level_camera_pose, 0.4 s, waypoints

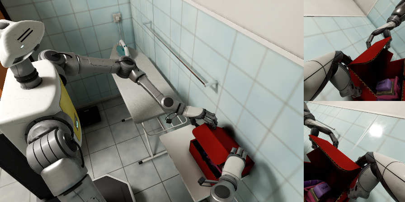R 308 794 418, 37 77 53, 44 -64 63, 64, tips 12 11 133, 25 91 135, 7 91 135, -11 92 132. L 237 798 605, 60 77 -24, -71 64 29, 62, tips 12 -12 134, 25 -90 135, 7 -90 135, -11 -90 131. Base. Camera 999, -4 70 71, 100 6 0
R577698355537577553544436563064t500500500i500500500m500500500r500500500 L559699401560577476429564529062t500500500i500500500m500500500r500500500 B500500500

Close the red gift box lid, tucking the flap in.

R573690352537577552544436563071t499497501i500503500m500502500r500503500 L559700402560577476429564529062i500501500r500499500 B501499500
